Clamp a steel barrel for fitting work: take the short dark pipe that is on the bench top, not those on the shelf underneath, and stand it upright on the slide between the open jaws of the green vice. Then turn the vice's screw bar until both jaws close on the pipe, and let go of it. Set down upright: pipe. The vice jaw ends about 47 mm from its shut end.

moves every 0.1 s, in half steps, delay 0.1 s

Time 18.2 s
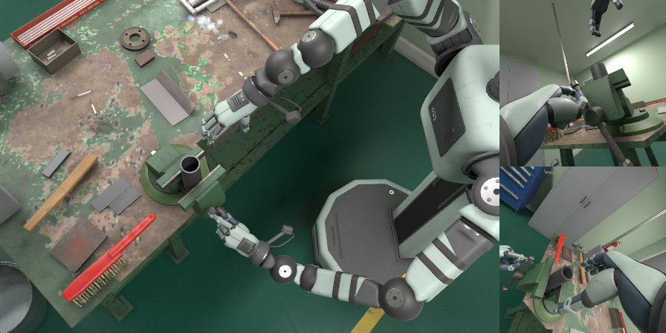C563 R501712378484599493410483459075t512496605i517583606m503583605r489583602e583657438 L501767351439535571558581511000t528434579i514406601m504466553r492468549e601744294

L555554565i506499500
R503500505 L539578550i507502501
L518594525i506505503
L496598501i503511505
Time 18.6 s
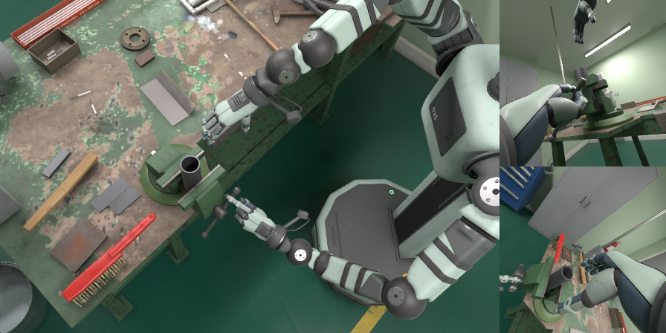C563 R501712378484598493410483459075t512496605i517583606m503583605r489583602e583657438 L510775361439534571557581511000t528434579i521395596m504466553r492468549e602749299

L473586480i502514507e496554588
L457570463498500498500i498515507e491544598
R498500502 L449548450i497512506e473522597
L442524443i493508504e448488585
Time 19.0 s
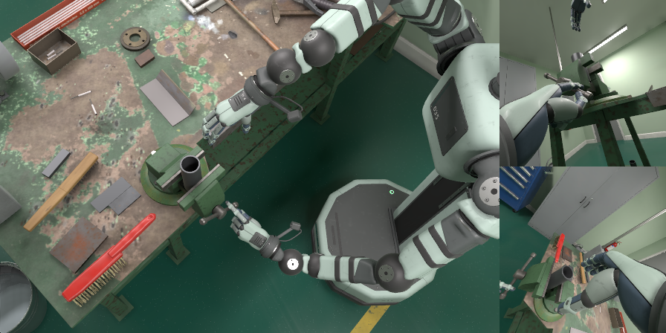C563 R501712378484598493410483459075t512496605i517583606m503583605r489583602e583657437 L506791358439533572555583509000t528434579i533404599m504466553r492468549e602760316

R500498502 L446500445i492506503e443468552
L457476453i491503501e456462511
L467462463503500494500i493501501e473470490
L482460475i495496499e489484480
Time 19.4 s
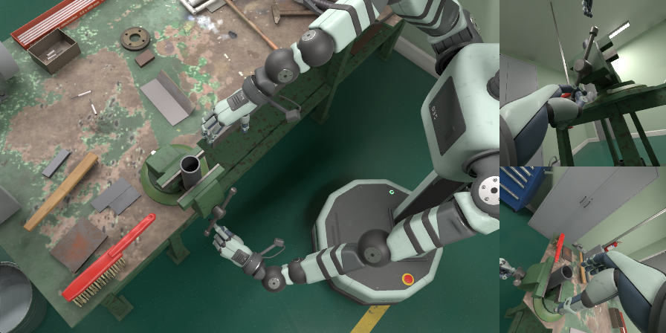C563 R500712379484599493410483459075t512496605i517583606m503583605r489583602e583657437 L494791347439535571556582508000t528434579i528417605m504466553r492468549e592755327

L494470489i495493498e499494482
R504498503 Li495493498e499498494
L504494503i497494498
Li498496499
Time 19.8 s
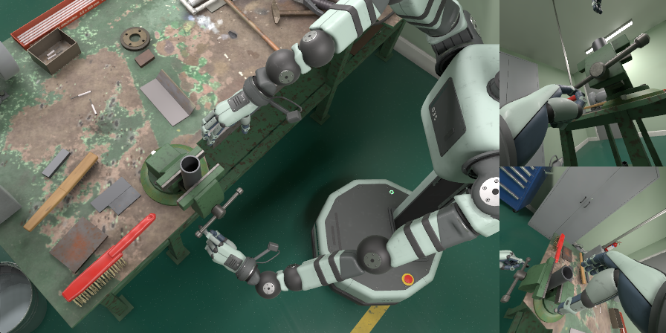C563 R501712378484598493410483459075t512496605i517583606m503583605r489583602e583657437 L491786343439535572558581509000t528434579i521414604m504466553r492468549e591753323

Li500496498
Li501495498
Li502495498
R502500500 L507494505i503496499
